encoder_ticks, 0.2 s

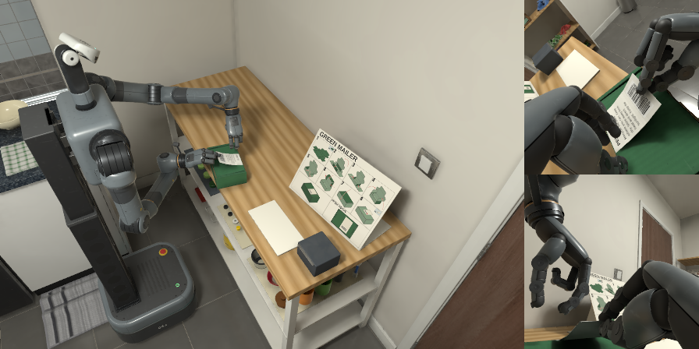R joints -5 7 -52 89 -98 -82 130, 474 -48 977, 89 -17 -43, 25 -60 76, 0, tips 17 39 123, 24 50 125, 6 44 67, -13 42 60. L joints 54 25 -44 85 77 -85 -46, 565 -12 994, 3 15 -99, 21 96 16, 23, tips 17 -27 123, 25 -67 125, 6 -67 124, -13 -40 67. Torso joints 744. Base. Camera 48 -1223 2113, 34 62 -71, 87 -48 0
1988,2129,1456,3066,935,1117,3525,0,17,39,123,24,50,125,6,44,67,-13,42,60,2662,2332,1543,3012,2922,1077,1521,23,17,-27,123,25,-67,125,6,-67,124,-13,-40,67,744,0,0,2048

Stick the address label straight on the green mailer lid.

1968,2123,1453,3074,957,1126,3502,0,19,43,122,24,47,123,6,44,67,-13,42,60,2656,2300,1519,2995,2898,1105,1528,24,17,-27,123,25,-66,125,6,-66,124,-13,-41,67,744,0,0,2048
